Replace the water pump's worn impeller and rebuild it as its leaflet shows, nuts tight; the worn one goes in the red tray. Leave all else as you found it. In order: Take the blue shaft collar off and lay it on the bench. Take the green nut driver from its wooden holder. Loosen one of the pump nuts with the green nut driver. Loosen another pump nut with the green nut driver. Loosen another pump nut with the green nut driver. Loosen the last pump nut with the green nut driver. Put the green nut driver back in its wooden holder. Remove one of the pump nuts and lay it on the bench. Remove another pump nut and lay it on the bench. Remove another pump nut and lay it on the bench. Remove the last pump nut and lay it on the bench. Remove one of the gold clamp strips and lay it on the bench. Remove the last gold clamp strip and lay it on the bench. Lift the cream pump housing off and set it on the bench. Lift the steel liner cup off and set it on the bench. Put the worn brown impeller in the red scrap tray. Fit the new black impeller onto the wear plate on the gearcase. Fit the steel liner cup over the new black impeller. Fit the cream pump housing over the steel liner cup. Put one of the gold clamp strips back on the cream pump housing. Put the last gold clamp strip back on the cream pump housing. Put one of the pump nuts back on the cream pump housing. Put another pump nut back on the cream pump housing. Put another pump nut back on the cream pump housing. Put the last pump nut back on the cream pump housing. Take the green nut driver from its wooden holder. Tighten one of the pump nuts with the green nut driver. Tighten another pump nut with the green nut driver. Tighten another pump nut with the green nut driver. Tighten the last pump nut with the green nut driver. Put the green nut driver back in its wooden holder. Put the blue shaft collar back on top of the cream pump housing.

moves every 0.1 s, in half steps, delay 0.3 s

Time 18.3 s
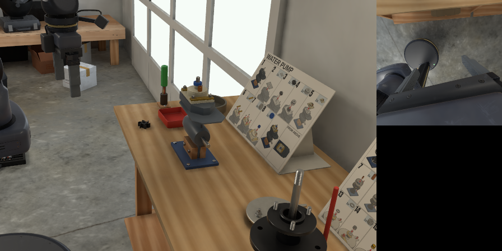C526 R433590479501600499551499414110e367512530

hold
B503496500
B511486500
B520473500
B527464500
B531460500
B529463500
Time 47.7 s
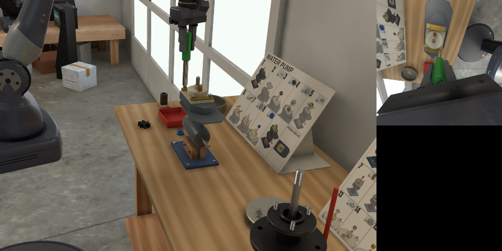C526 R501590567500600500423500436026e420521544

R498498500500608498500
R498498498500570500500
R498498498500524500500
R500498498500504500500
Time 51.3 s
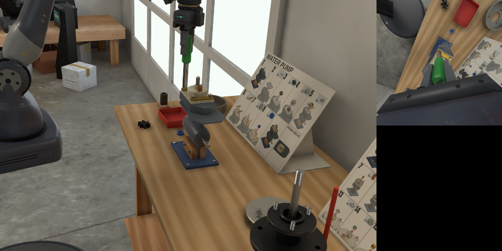C526 R501592567500600500532500595026e420521544

R498486500500550500500
R498494500500594500500
R500498498500612500500
R500498498498616500500
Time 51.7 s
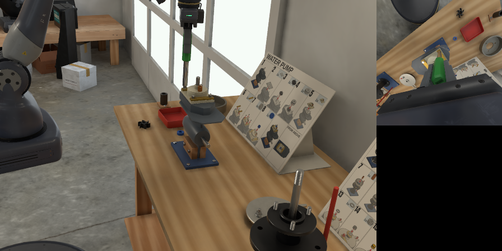C526 R501590568500600500500500600026e420521544

R498498498498618500500
R498498500498620498500
R500498500498616498500
R500498498500618500500
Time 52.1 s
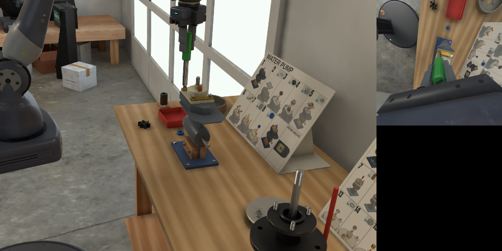C526 R501590568500600500574500567026e420521544

R500498498500618500500
R500498498500618500500
R500498498498618500500
R500498498498618498500
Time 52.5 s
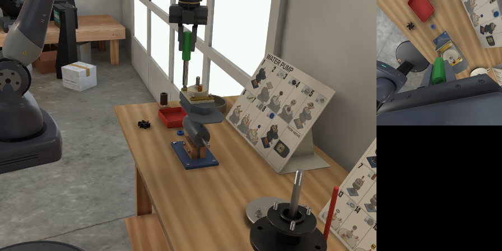C526 R501590568500600500600500496026e420521544

R498498498500616498500
R498498498500618498500
R498498498500618500500
R498498498500620500500
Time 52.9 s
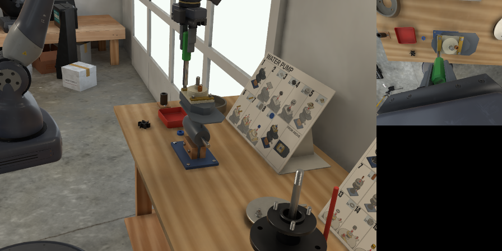C526 R501590568500600500552500414026e420521544

R498498498500616500500
R498498498500618500500
R498498498498618500500
R498498498498618498500
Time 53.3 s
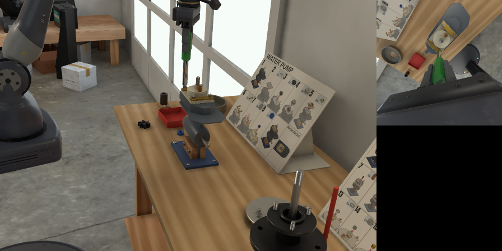C526 R501590567500600500467500406026e420521544

R498498498498618498500
R498498498500618498500
R500498498500618500500
R498498500500610500500
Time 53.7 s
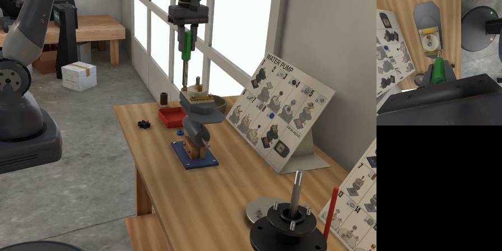C526 R501590567500600500406500465026e420521544

R498498500500570500500
hold
hold
R500498498500500500500
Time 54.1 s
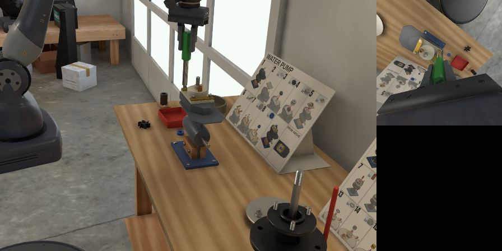C526 R501590567500600500410500544026e420521544

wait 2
R498500498
R498504498
R500508498
R500510498500492500500
R498506498500452500500
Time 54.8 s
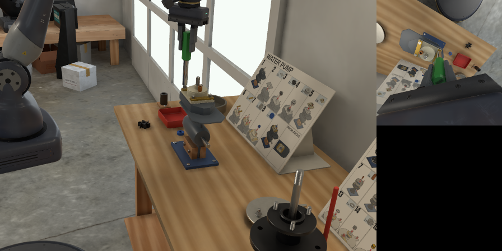C526 R501590567500600500413500549026e420521543

R498500500500408500500
R498498500500388500500
R500498498502384502500
R500498498502384502500
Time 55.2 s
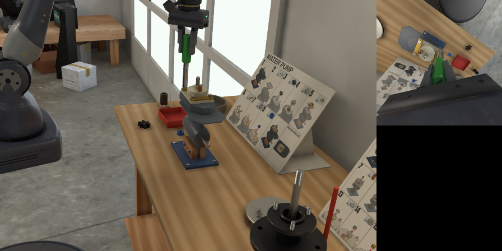C526 R501592567500600500406500535026e420521544

R498498498502384502500
R498498500500382500500
R498498500502384500500
R500498500502382502500
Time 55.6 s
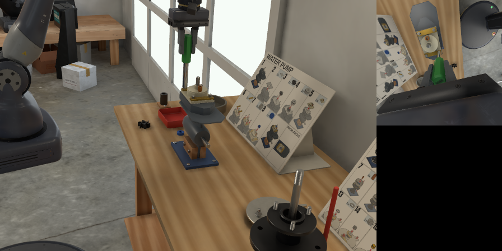C526 R501592567500600500412500453026e421521544

R500498500502384502500
R498498500502384500500
R498498500502384500500
R498498500502384500500
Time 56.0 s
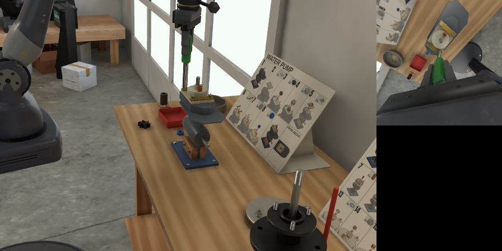C526 R501592567500600500480500402026e421521544

R498498500502384502500
R498498500502384500500
R498498500502382500500
R498498500502382500500
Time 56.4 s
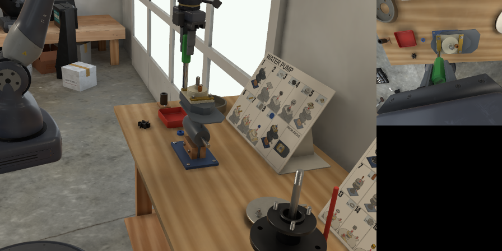C526 R501592567500600500562500422026e421521544

R498498500502384502500
R498498498502382502500
R498498498502384502500
R498498498502382500500
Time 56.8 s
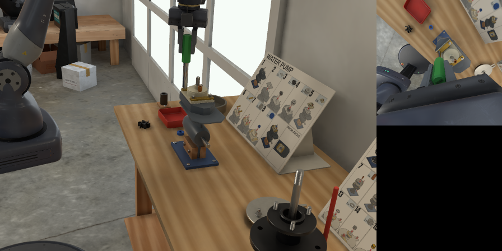C526 R501592568500600500600500497026e420521544

R496498499502384500500
R498498498502384500500
R498496498502392502500
R498490498502434502500
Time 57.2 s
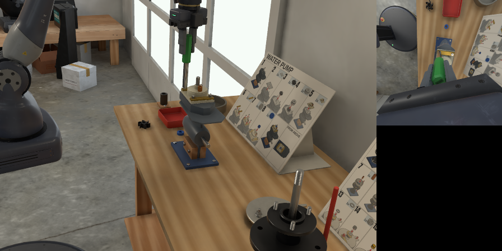C526 R501592568500600500566500575026e420521544

R498484500500486500500
R498482500500530500500
R500484498500560500500
R501482496500588500500
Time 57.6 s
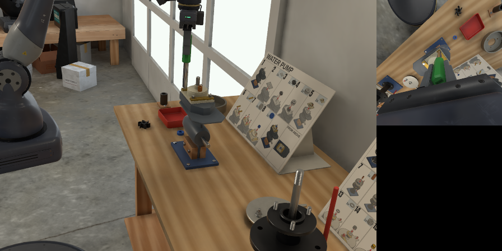C526 R501591567500600500501500600026e420521544

R503480495498606500500
R505476493498614500500
R509474491498616498500
R512474488500618498500
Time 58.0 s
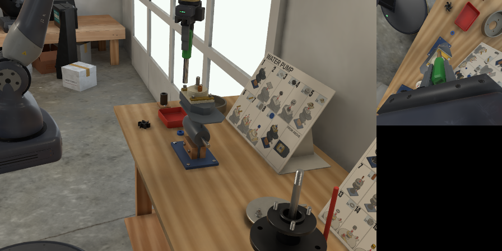C526 R501588567500600500540500592026e420521543

R516474485500616500500
R518476483500616500500
R519480481498616500500
R521484479498616500500
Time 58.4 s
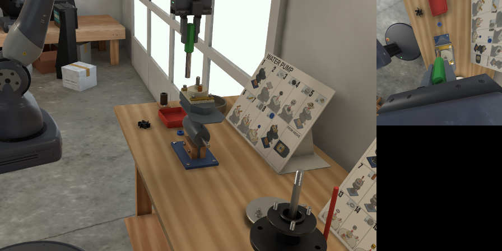C526 R503583566500600500596500529026e421521543

R523488478498616500500
R523492480500616498500
R523498480500616498500
R521502481500614498500
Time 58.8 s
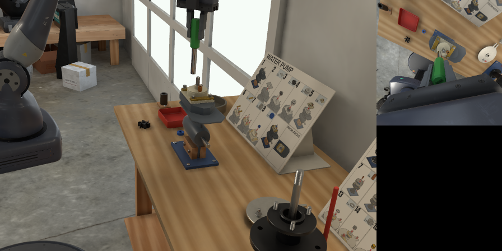C526 R508579562500600500584500446026e425524542

R521506479498616500500
R521512479498618500500
R519516481500618498500
R518520483500616498500
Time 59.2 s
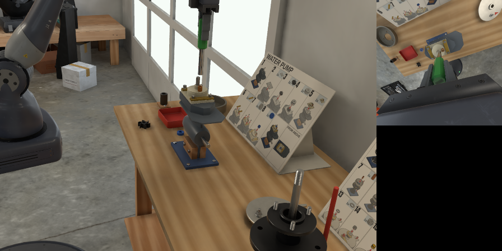C526 R513578558500600500514500401026e430526541

R514522486500616500500
R513524490500614500500
R509522491498616498500
R503520493498618498500
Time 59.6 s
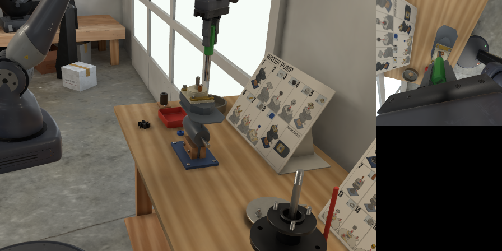C526 R517582554500600500432500426026e434529540

R501518496500616498500
R500514498500596500500
R500510498500574500500
R500504498500542500500
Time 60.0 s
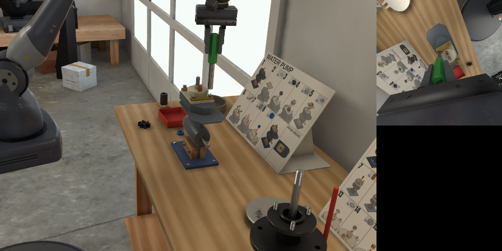C526 R520587552500600500400500504026e436531540

hold
hold
hold
R498502498
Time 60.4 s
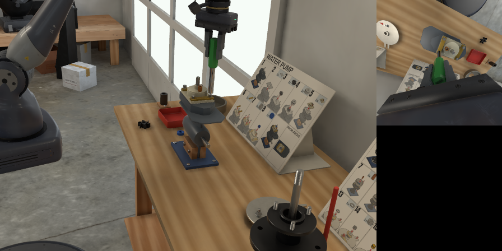C526 R520590551500600500417500556026e436531539

R497508496
R497512496
R498510498500496500500
R498506500500478500500
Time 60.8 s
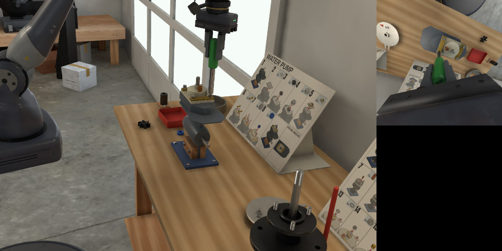C526 R520591551500600500418500557026e436531539

R498502500500452500500
R498498500500422500500
R498498498500400500500
R498498498500388500500
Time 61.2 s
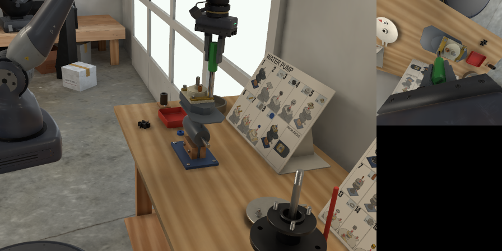C526 R520593551500600500411500547026e436531539

R498498498502388500500
R500498498500386502500
R500498500500388502500
R498498500500388500500
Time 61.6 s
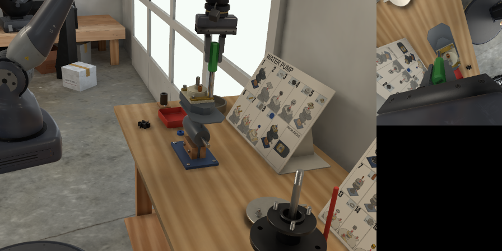C526 R520593551500600500403500474026e436531540

R498498498502388500500
R498498498502386500500
R498498500502386500500
R498498500500388500500
